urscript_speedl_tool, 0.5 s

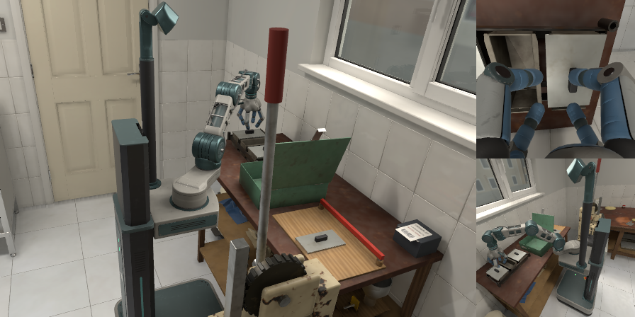R 127 754 1917, 8 99 14, 36 -17 92, 54, tips 0 -36 157, 37 0 157, 0 37 158, -36 0 157. Base. Camera 915, 4 45 89, 100 -8 0

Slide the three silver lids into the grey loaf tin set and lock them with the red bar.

speedl(in_tool([-0.113, -0.168, -0.125, 0.27, 0.03, 0.00]), a=5)
rq_move(170)
set_thumb([0.000, 0.000, 0.000])
set_index([0.000, 0.000, 0.000])
set_middle([0.000, 0.000, 0.000])
set_ring([0.000, 0.000, 0.000])
set_base([0.000, 0.000, 0.000])
